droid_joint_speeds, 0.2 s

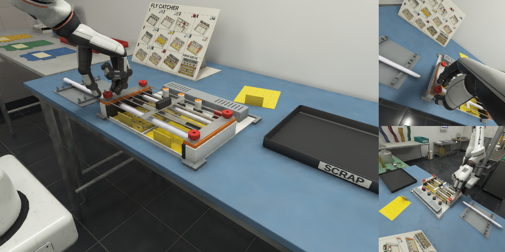R joints -31 -17 139 -51 41 57, 454 160 91, -1 0 -100, 99 -14 -1, 35, tips 21 38 177, 34 94 178, 9 95 178, -14 57 94, -30 56 85. Torso joints 416. Base. Camera 69 -472 380, 67 55 -50, 64 -77 1

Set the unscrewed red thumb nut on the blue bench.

[-0.45, 0.44, -0.38, -0.67, 1.34, 1.45, 0.74, 0.000, 0.000, 0.000, 0.000, 0.000, 0.000, 0.000, 0.000, 0.000, 0.000, 0.000, 0.000, 0.000, 0.000, 0.000, 0.000, 0.000, 0.000, 0.00]
